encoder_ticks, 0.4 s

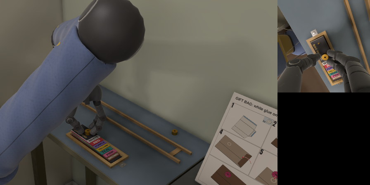R joints 146 25 -114 133 -57 38 -147, 489 -39 55, 1 0 -100, 97 -25 1, 18, tips 0 -21 177, 15 19 178, -15 20 178. Torso joints 386. Base. Camera 90 -1007 775, 46 74 -48, 86 -51 4
3713,2337,752,3561,1404,2477,370,18,0,-21,177,15,19,178,-15,20,178,386,0,0,2048

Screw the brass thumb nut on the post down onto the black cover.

3720,2334,744,3562,1410,2478,161,18,0,-21,177,15,19,178,-15,20,178,385,0,0,2048
